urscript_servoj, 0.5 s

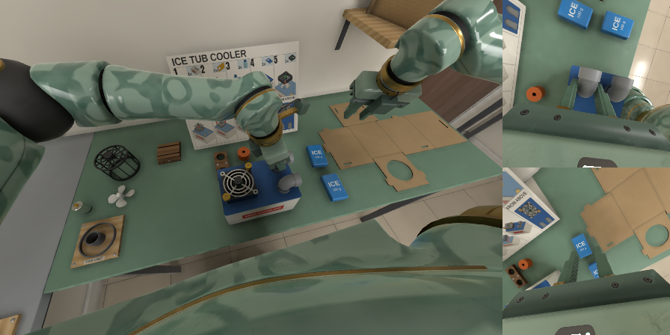R joints 116 85 -100 134 -136 106 38, 405 -381 214, 31 -12 -94, -39 -92 -1, 30. L joints 102 -3 -99 97 -111 71 -11, 367 -160 145, -1 -35 -94, -100 3 0, 31. Torso joints 298. Base. Camera 148 -19 518, 50 -15 -85, -28 -96 0
servoj([2.0253, 1.4912, -1.7489, 2.3333, -2.3716, 1.8432, 0.6611]) # right
rq_move(186) # right
servoj([1.7757, -0.0485, -1.7326, 1.6943, -1.9414, 1.2327, -0.1843]) # left
rq_move(183) # left
set_torso([0.298])
set_base([0.000, 0.000, 0.0000])

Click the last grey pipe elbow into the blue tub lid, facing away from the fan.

servoj([1.7594, -0.0517, -1.7469, 1.6893, -1.9544, 1.2189, -0.1784]) # left
rq_move(254) # left
set_base([0.000, 0.000, 0.0001])
